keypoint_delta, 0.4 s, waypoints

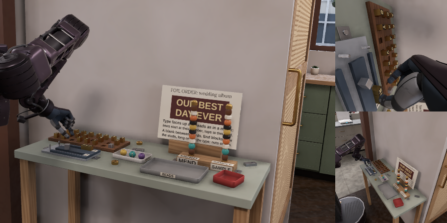R -332 390 1336, 61 79 -11, 18 -1 98, 15, tips 13 20 104, 13 58 105, 5 37 62, -8 34 55, -18 33 49. Base. Camera 462, 1 21 98, 100 -5 0

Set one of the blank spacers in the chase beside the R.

R543486514387537479426537457t501500500i501500500m500500501r500500499l501500500 B500500500
